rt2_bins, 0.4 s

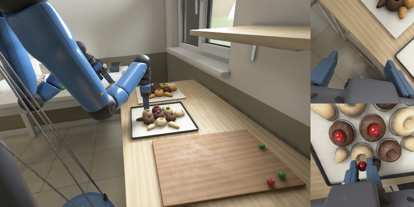R 502 -34 70, 0 0 -100, -55 -83 0, 19. L 438 251 173, 52 5 -85, 10 -100 0, 94. Base. Camera 12 -675 459, 59 68 -43, 74 -67 -6

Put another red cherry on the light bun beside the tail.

0 129 128 115 128 128 128 164 128 128 128 128 128 128 0 128 128 128
